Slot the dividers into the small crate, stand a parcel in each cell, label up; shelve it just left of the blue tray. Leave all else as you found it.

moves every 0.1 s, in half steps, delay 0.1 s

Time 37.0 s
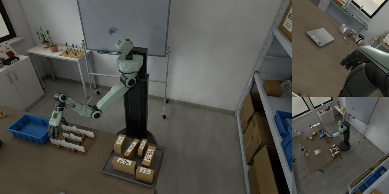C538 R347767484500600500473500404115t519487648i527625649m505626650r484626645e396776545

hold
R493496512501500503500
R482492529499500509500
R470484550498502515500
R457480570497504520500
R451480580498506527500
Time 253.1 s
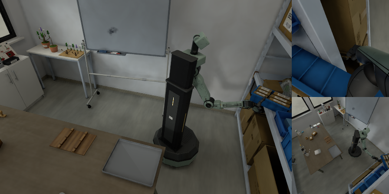C538 R803796602588478541521598507115t519456626i527655626m505656627r484656622e671806616

R451506515485504498500t501507504i500494506m500493506r500494506
R457502544476506497500t500509508i500491508m500491508r500491508
R465496565471508498500t500511509i500490509m500490509r500490509
R469492575468510499500t500511509i500490509m500490509r500490509
R471492574465512500500t500510506i500489508m500490508r500489508
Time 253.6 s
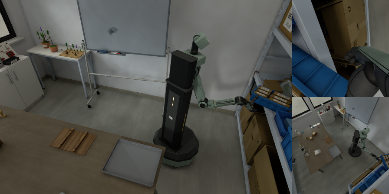C538 R791797613591486540521596484115t519469637i527643638m505643639r484644634e659813627

R473492570465514500500t500506504i500494504m500494504r500494504
R477490561467516501500t500504502i500496502m500496502r500496502
R479492553468518502500t500498500i500499500
R482492545470518503500t500500499i500493503m500495502
R486492538472520504500t500495496i500500501m500500501
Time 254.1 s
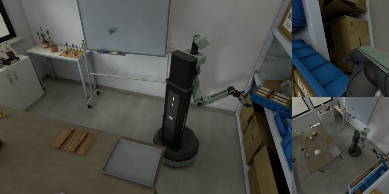C538 R785795629596499527514586451115t519475641i527634643m505635644r484637639e652817638

R487492532471522506500t500499499m500501500
R490492529473522507500t500503502i500502499m500501499
R492492525474522508500t500514505i500494502m500496500
R494494525473522509500t500501500i500501500m500501500
R497494524473522509500t500497499
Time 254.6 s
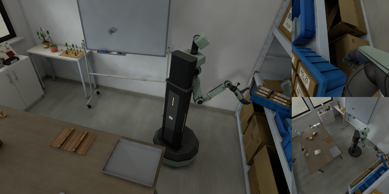C538 R782793635599509508499572430115t519482643i527632644m505633644r484636639e653816644

R502496524474524512500t500495499i500503499
R505496526473522514500
R507496530475520515500
R511496532473520517500
R515498533473518517500
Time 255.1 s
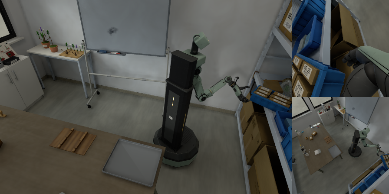C538 R782793641596520483475550417115t519477642i527636643m505636644r484636639e662812653

R520498536474518519500
R521498539474516519500
R524498541474514519500
R526500542475514522500
R527500540478514521500
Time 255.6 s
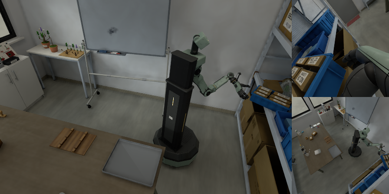C538 R788792651586531460453517413115t519477642i527636643m505636644r484636639e678800667

R526500537481512519500
R522500530486506515500
R515500518491504511500
R505500508
R501500503499500502500
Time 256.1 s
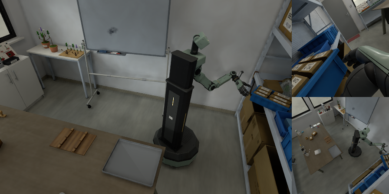C538 R792793658579535450446500416115t519477642i527636643m505636644r484636639e687790674

R500500500
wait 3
R501502498
R503504499
R503502499
hold
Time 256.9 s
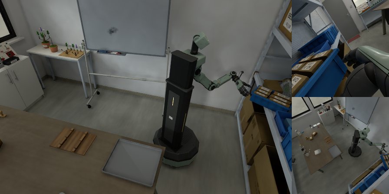C538 R793793657579535450446500416115t519477642i527636643m505636644r484636639e687790674

hold
R509498489
R520498475
R520498463500496500500
R514498457500494500500
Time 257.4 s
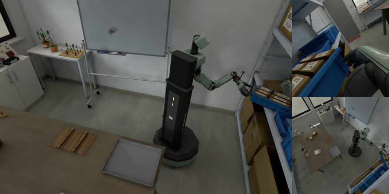C538 R796793654579535450446500416115t519477642i527636643m505636644r484636639e689790672

R509498451500492500500
R511498448500492500500
R512502446500492500500
R513500447500492500500
R515500448500494500500i501499500
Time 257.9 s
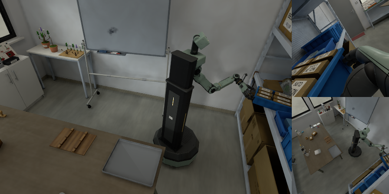C538 R799793642582536455452500412115t519477642i527636643m505636644r484636639e687794665

R517500449500494500500
R520500449500494500500i501499500
R521500450498494499500
R525500452i501499500
R527500451500498500500
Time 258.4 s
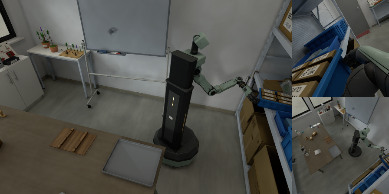C538 R804793627585536460457500410115t518475641i527635643m505636644r484636639e687796657

R527500451500496500500t502502501
R529502452500494500500t503503501i500501500
R531500453500492500500
R533500454500490500500t502504501
R535500458500490500500
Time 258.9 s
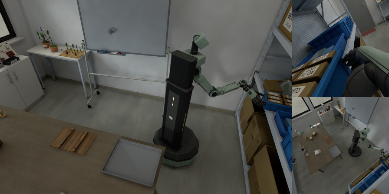C538 R812793616587536465462500407115t519476641i528636643m505636644r484636639e690795651

R537500462500492500500i500499501
R542500469
R545500476i500498501
R541500483
R532500486i500497501
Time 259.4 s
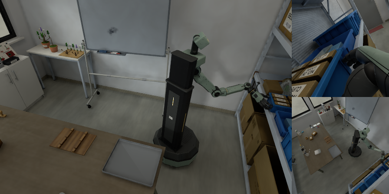C538 R824793606588536470468499405115t520478641i527636643m505636644r484636639e697788646

R518500494502498501500t501501501
Rt501500501
R500500500500500500500
Rt500499500
hold
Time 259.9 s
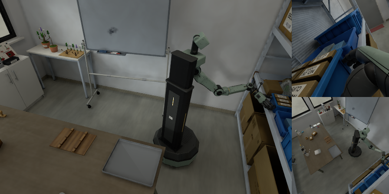C538 R827793605588536470468500405115t520478642i527635643m505636644r484636639e699786646

R499500502t499498499i501500500m500501499r500501500
R482494506t499494495i501504496m500504496r500505497
R462488512t502491495i500509493m500508494r500508494
R445484518t498490494i500512491m500510492r500508493
R435478522t499490491i500512491m500511491r500508493
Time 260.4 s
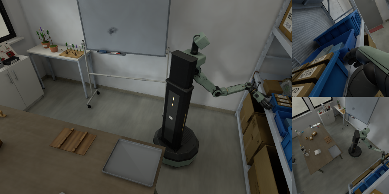C538 R819791607588536470468500405115t520468637i528644636m505644638r484644633e693792647

R433478522t499490491i500511491m500510490r500508493
R435480522t501493492i500508492m500508492r500509492
R447484517t500496495r500507493
R462488512r500504496
R480494506t500499499
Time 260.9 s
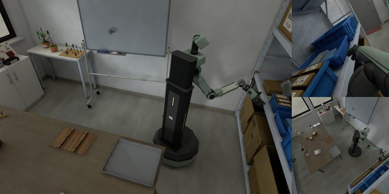C538 R805786612589536471469500405115t519457626i528655626m505656627r484655623e684800648

hold
hold
hold
hold
hold
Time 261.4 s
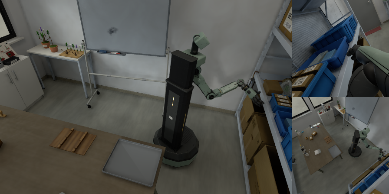C538 R803785612588536470468500405115t519457626i528655625m505656627r484656622e682802648

hold
hold
hold
hold
hold
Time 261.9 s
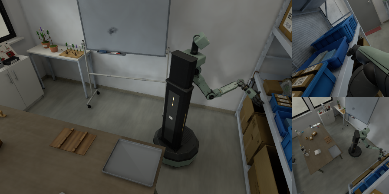C538 R803785612588536470468500405115t519457626i528655625m505656627r484656622e682802648

done
